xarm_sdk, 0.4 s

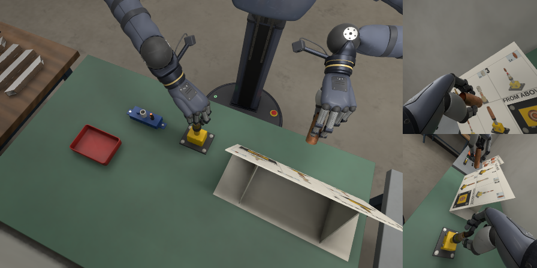R 534 -95 164, 0 0 -100, 32 95 0, 18, tips 15 30 124, 23 63 125, 6 63 126, -10 40 66, -21 39 59. L 519 219 244, 47 6 -88, -87 -12 -47, 20, tips 14 -27 124, 24 -63 125, 6 -61 125, -10 -43 56, -22 -42 51. Camera 909 49 830, -43 -15 -89, -33 94 0
right.set_servo_cartesian([534.2, -94.9, 164.3, -179.8, -0.1, 161.1])
right.set_gripper_position(162)
right.move_thumb(15.2, 29.9, 124.5)
right.move_index(23.4, 63.1, 125.4)
right.move_middle(6.3, 63.4, 125.6)
right.move_ring(-9.9, 40.0, 65.9)
right.move_little(-21.5, 39.0, 59.3)
left.set_servo_cartesian([518.6, 218.8, 243.9, -151.8, -0.2, -82.3])
left.set_gripper_position(177)
left.move_thumb(14.0, -27.1, 123.9)
left.move_index(24.0, -62.6, 124.9)
left.move_middle(5.8, -61.5, 124.8)
left.move_ring(-9.7, -42.7, 56.0)
left.move_little(-21.9, -41.9, 51.0)

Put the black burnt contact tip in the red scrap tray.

right.set_servo_cartesian([533.5, -94.5, 164.8, -179.8, 0.1, 136.4])
right.set_gripper_position(166)
right.move_thumb(15.4, 29.7, 124.7)
right.move_middle(6.3, 63.3, 125.6)
right.move_ring(-9.9, 39.9, 65.9)
right.move_little(-21.0, 39.1, 59.1)
left.set_servo_cartesian([519.0, 219.2, 244.1, -151.8, -0.2, -82.3])
left.set_gripper_position(41)
left.move_thumb(16.4, -45.1, 118.9)
left.move_index(22.3, -53.3, 122.0)
left.move_middle(5.6, -52.9, 120.8)
left.move_ring(-10.2, -42.3, 56.1)
left.move_little(-21.3, -41.1, 51.7)
